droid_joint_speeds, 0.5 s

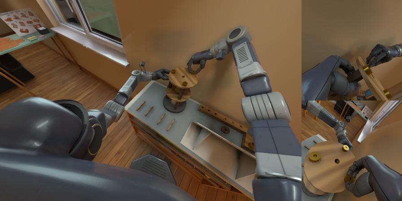R joints 1 85 -46 25 79 -84 -59, 662 -15 324, 0 0 -100, 20 98 0, 17, tips 15 30 124, 25 62 126, 6 63 125, -10 41 57, -21 40 52. L joints 26 44 -30 42 114 -71 -8, 625 102 262, -21 -98 0, -98 21 0, 14, tips 15 -31 124, 23 -61 125, 6 -61 125, -10 -43 56, -22 -42 51. Torso joints 654. Base. Head 23 55. Camera 102 29 725, 53 23 -82, 39 -92 0

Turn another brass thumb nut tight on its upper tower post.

[0.01, 0.00, 0.00, 0.02, 0.00, -0.01, 0.01, 0.97, 0.000, 0.004, -0.002, 0.000, 0.000, 0.000, 0.001, -0.002, 0.000, 0.000, 0.002, -0.001, -0.001, 0.002, -0.001, 0.00, 0.00, 0.00, 0.00, 0.00, 0.00, 0.00, 1.00, 0.000, 0.000, 0.000, 0.000, 0.000, 0.000, 0.000, 0.000, 0.000, 0.000, 0.000, 0.000, 0.000, 0.000, 0.000, 0.000, 0.000, 0.000, 0.000, 0.00, 0.00]
